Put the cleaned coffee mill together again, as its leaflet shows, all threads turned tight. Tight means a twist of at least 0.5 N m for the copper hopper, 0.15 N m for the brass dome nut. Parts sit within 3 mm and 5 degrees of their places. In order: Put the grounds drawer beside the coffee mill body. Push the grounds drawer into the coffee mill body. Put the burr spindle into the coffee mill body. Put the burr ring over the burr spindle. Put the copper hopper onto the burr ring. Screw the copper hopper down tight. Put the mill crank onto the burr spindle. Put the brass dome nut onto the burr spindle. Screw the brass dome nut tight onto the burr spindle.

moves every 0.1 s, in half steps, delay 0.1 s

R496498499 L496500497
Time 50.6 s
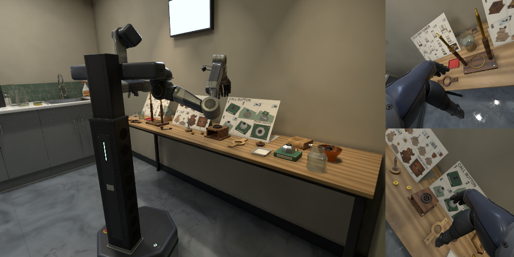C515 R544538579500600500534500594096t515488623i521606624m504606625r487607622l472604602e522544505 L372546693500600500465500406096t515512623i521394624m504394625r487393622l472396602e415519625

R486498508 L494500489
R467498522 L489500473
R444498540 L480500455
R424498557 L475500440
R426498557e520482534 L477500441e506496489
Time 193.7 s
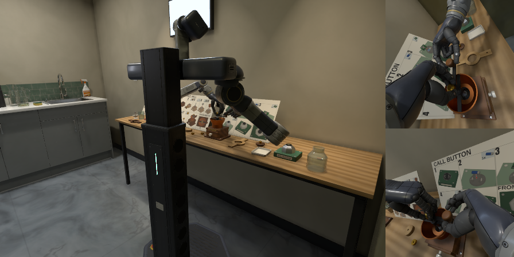C515 R556571603437550559569500573027t514528623i523570626m506569625r490540566l479539559e596571483 L542571617503600499406504534015t519468624i525441625m507436626r490457556l478458551e448549607

Rt500499501 L500480500500474500500t499503500i500497500m500496500
Rt501496502 L496462499t498509500i500489500m500491500r500500503l500501503
Rt501496501 L484442501502498500500t497516500i500482500m500486500r500501504e496464511
L470428507t497513500i499485500m500489500r500502507l501502506e490458512
L449424513l501501504e476458510
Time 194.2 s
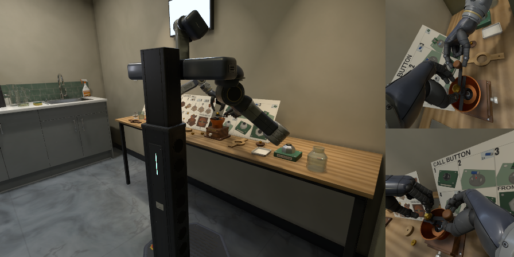C515 R557571604437550559569500573029t515526624i523570626m506569625r490540566l479539559e596571483 L540561618504600500402503519042t517481625i525426625m507424626r490458559l478459553e446543609

Rt500499500 L434428518r500500504l500500503
L440442517r500500502l500500502
L457460510r500500502
L477480504
L494492501r500500502l501500501
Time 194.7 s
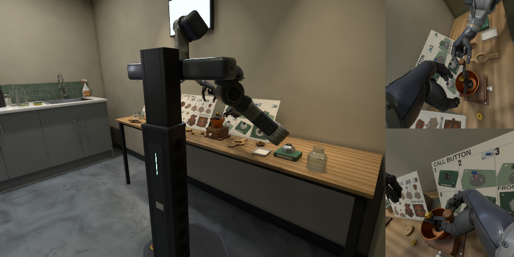C515 R556571604437550559569500573030t515525624i523570626m506569625r490540566l479539559e596571483 L527546622504600500402504519050t515486624i524421625m507420626r490459565l478460558e438537609

hold
hold
Ll500501501
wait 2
R508490489t500493500i500506500m500507500
R518482481t500490500i500509500m500510500
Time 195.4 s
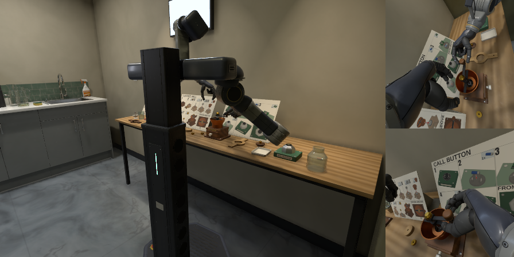C515 R557571603437550559568500573030t515524624i523570626m506569625r490540566l479539559e596571483 L526546622503600500402503519050t515486624i524421625m507420626r490459566l478461560e439537609

R523476476
R523470474
R526460472i500502500 L498498498
R528452471e527464475
R533442468e529456475
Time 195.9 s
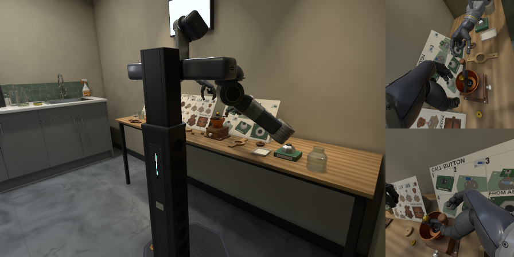C515 R563563597437550560569500573049t515515624i524579626m506579625r490540566l479539559e601565476 L526546622503600500402503519050t515486624i524421625m507420626r490459566l478461560e439537609

R533436466e527454475
R526448472e520464479
R516464481e512476488
R508482489e507488495
R503494496
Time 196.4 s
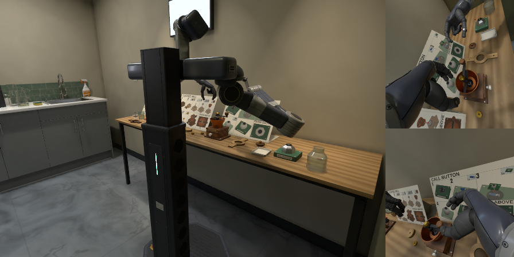C515 R570550590437550559569500573050t515515624i524579626m506579625r490540566l479539559e606557471 L526546622503600500402503519050t515486624i524421625m507420626r490459566l478461560e439537609

hold
hold
hold
hold
hold
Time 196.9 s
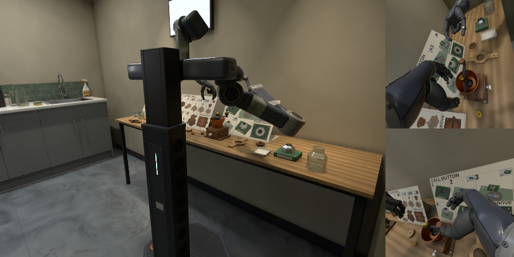C515 R571550590437550559569500573050t515515624i524579626m506579625r490540566l479539559e606557471 L526546622503600500402503519050t515486624i524421625m507420626r490459566l478461560e439537609

hold
hold
hold
hold
hold
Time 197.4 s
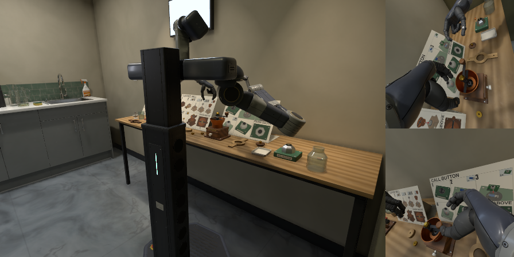C515 R571550590437550559569500573050t515515624i524579626m506579625r490540566l479539559e606557471 L526546622503600500402503519050t515486624i524421625m507420626r490459566l478461560e439537609

done
